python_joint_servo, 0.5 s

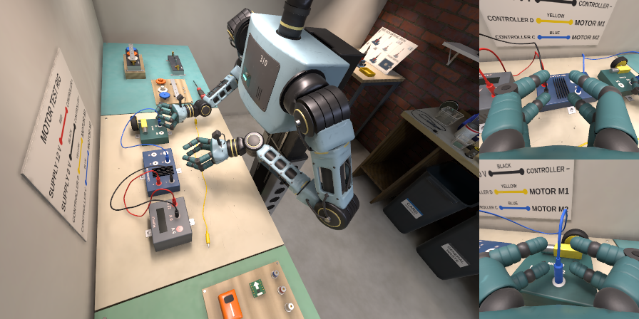R joints -40 34 -12 107 39 31 73, 395 -253 86, 98 21 0, 21 -98 0, 24, tips 19 -20 109, 19 20 109, -19 21 109, -19 -20 109. L joints -25 36 -58 136 114 53 -15, 317 43 155, 91 -26 -33, -24 -97 9, 25, tips 18 21 131, 19 -20 131, -19 -21 131, -19 21 131. Torso joints 766. Base. Camera 422 521 703, -36 -57 -74, -92 35 18
right.servo_j([-0.696, 0.587, -0.203, 1.871, 0.676, 0.541, 1.277])
right.gripper.move(0.024)
right.move_thumb(0.019, -0.020, 0.109)
right.move_index(0.019, 0.020, 0.109)
right.move_middle(-0.019, 0.021, 0.109)
right.move_ring(-0.019, -0.020, 0.109)
left.servo_j([-0.428, 0.620, -1.014, 2.381, 1.983, 0.925, -0.270])
left.gripper.move(0.025)
left.move_thumb(0.018, 0.021, 0.131)
left.move_index(0.019, -0.020, 0.131)
left.move_middle(-0.019, -0.021, 0.131)
left.move_ring(-0.019, 0.021, 0.131)
torso.move(0.766)
base.move(0.000, 0.000, 0.000)

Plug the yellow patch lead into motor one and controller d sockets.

right.servo_j([-0.759, 0.604, -0.189, 1.894, 0.673, 0.579, 1.280])
right.move_thumb(0.019, -0.021, 0.109)
right.move_index(0.019, 0.021, 0.110)
left.servo_j([-0.428, 0.620, -1.014, 2.381, 1.984, 0.925, -0.270])
